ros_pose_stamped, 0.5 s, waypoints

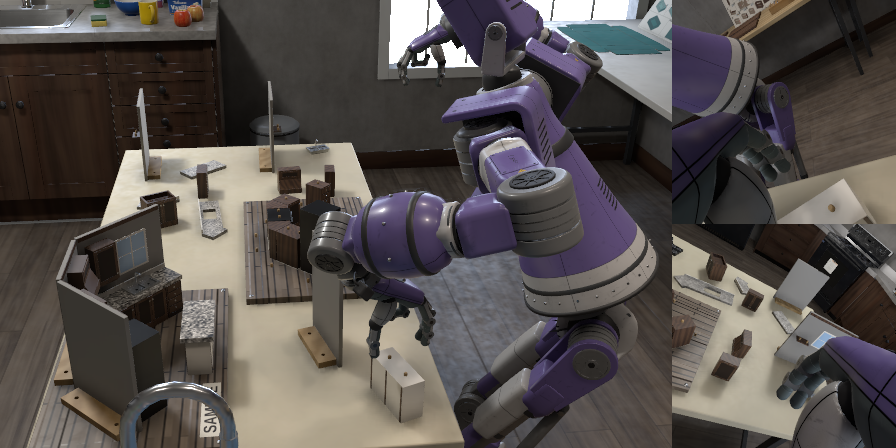R 346 -425 286, 0 0 -100, 99 17 0, 63, tips 15 7 124, 23 86 125, 6 85 125, -10 40 66. L 133 417 114, 0 -1 -100, 66 75 -1, 71, tips 15 -3 125, 24 -89 125, 7 -90 125, -10 -40 66. Base. Camera -148 1413 831, 33 -83 -44, -93 -37 1
right_pose: {position: {x: 0.3459, y: -0.4254, z: 0.2865}, orientation: {x: 0.644, y: 0.765, z: 0.000, w: 0.001}}
right_gripper: {position: 0.0631}
right_thumb: {thumb_x: 0.0149, thumb_y: 0.0074, thumb_z: 0.1244}
right_index: {index_x: 0.0234, index_y: 0.0855, index_z: 0.1255}
right_middle: {middle_x: 0.0065, middle_y: 0.0855, middle_z: 0.1253}
right_ring: {ring_x: -0.0101, ring_y: 0.0405, ring_z: 0.0658}
left_pose: {position: {x: 0.1327, y: 0.4170, z: 0.1144}, orientation: {x: -0.356, y: -0.935, z: 0.005, w: 0.000}}
left_gripper: {position: 0.0711}
left_thumb: {thumb_x: 0.0154, thumb_y: -0.0034, thumb_z: 0.1245}
left_index: {index_x: 0.0237, index_y: -0.0894, index_z: 0.1253}
left_middle: {middle_x: 0.0067, middle_y: -0.0895, middle_z: 0.1254}
left_ring: {ring_x: -0.0099, ring_y: -0.0400, ring_z: 0.0658}
base: {forward: 0.0000, left: 0.0000, turn_left: 0.000}

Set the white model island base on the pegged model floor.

right_pose: {position: {x: 0.3459, y: -0.4257, z: 0.2874}, orientation: {x: 0.644, y: 0.765, z: 0.000, w: 0.001}}
right_gripper: {position: 0.0635}
right_thumb: {thumb_x: 0.0150, thumb_y: 0.0074, thumb_z: 0.1244}
right_index: {index_x: 0.0234, index_y: 0.0857, index_z: 0.1255}
right_middle: {middle_x: 0.0064, middle_y: 0.0856, middle_z: 0.1253}
right_ring: {ring_x: -0.0102, ring_y: 0.0409, ring_z: 0.0656}
left_pose: {position: {x: 0.1322, y: 0.4186, z: 0.0933}, orientation: {x: -0.355, y: -0.935, z: 0.001, w: 0.000}}
left_gripper: {position: 0.0712}
left_thumb: {thumb_x: 0.0154, thumb_y: -0.0035, thumb_z: 0.1246}
left_index: {index_x: 0.0237, index_y: -0.0896, index_z: 0.1253}
left_middle: {middle_x: 0.0066, middle_y: -0.0897, middle_z: 0.1254}
left_ring: {ring_x: -0.0099, ring_y: -0.0397, ring_z: 0.0654}
